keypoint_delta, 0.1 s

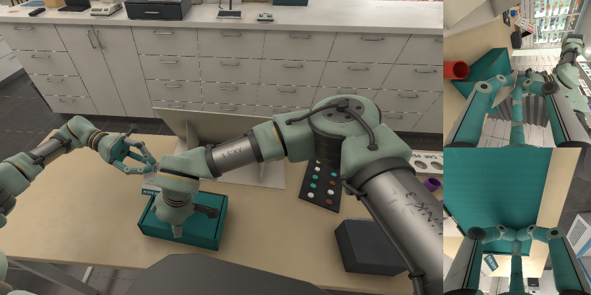R -128 547 265, -22 97 10, -66 -8 -75, 0, tips 0 -9 132, 6 3 132, -7 3 133. L -200 466 389, 91 19 -36, 32 -89 34, 9, tips 0 11 147, 13 -7 147, -11 -6 146. Base. Camera 622, 0 72 70, 100 0 0

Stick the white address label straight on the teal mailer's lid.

R504483499500501501500501501t500501500i497500499m504498498 L500500500498505498502495501t500495500i501500500m504502500 B500500500
